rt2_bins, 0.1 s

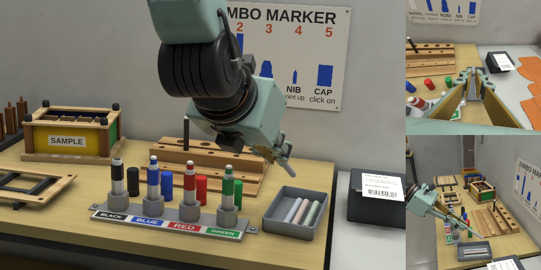R 775 -494 149, 76 -22 -61, -28 -96 1, 11. Camera -163 -594 508, 92 23 -33, 25 -97 2

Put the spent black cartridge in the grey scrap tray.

0 128 126 114 127 122 137 244
